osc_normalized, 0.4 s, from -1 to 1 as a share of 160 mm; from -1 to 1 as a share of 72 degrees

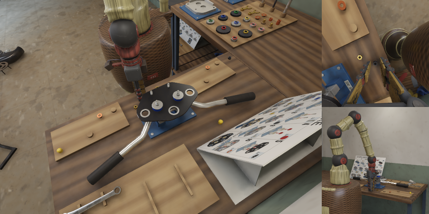R 342 -113 877, -1 0 -100, -95 32 0, 30. Camera 807 -197 1422, -54 20 -82, 43 90 -7

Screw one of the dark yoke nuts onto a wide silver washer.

[-0.004, -0.001, -0.022, 0.000, 0.000, 0.000, 0.55]
